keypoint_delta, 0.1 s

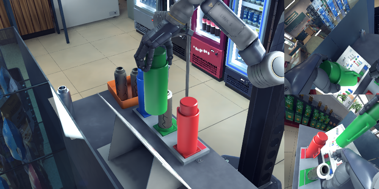R 55 594 972, 0 100 0, -16 0 -99, 79, tips 15 0 124, 21 94 125, 4 93 125, -12 94 122, -28 94 107. L 18 419 799, 0 100 0, 98 0 21, 69, tips 15 -5 125, 21 -88 125, 4 -88 125, -13 -83 122, -27 -81 111. Base. Camera 844, -3 55 83, 100 6 0

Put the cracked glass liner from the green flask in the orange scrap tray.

R500510500499499495500499504t500502500i500499500m500500500r500496500l500498501 L500499500486501497515501503t500476498i498515499m501509499r500499500l499497498 B500500500
